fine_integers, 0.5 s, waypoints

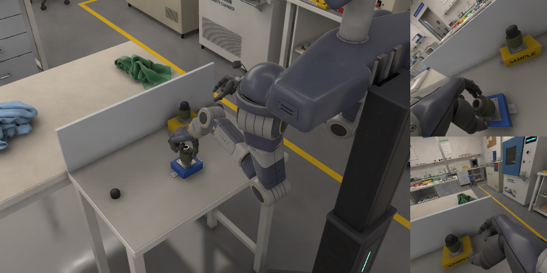R 604 -105 173, 42 58 -70, 81 -59 0, 29, tips 15 16 124, 15 77 125, 7 44 74, -10 40 66, -22 39 59. L 497 129 86, 0 0 -100, -93 -36 0, 53, tips 14 -13 124, 23 -80 126, 7 -81 126, -10 -41 66, -22 -39 59. Base. Camera -431 804 1119, 59 -49 -64, -64 -77 0
60441,-10478,17334,-23216,-11835,-9829,2887,1475,1635,12441,1466,7684,12529,667,4360,7370,-977,4033,6588,-2163,3948,5906,49709,12916,8606,25879,-17790,71,5282,1447,-1273,12444,2344,-8021,12559,657,-8089,12584,-960,-4052,6563,-2169,-3949,5911,0,0,0

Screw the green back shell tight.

60454,-10544,17345,-23212,-11833,-9832,2910,1455,1615,12439,1460,7701,12530,668,4361,7381,-979,4046,6592,-2147,3947,5909,49647,12788,8482,31281,-2606,14,5315,1458,-1219,12442,2341,-8016,12561,655,-8094,12580,-962,-4052,6569,-2135,-3952,5850,5,4,1
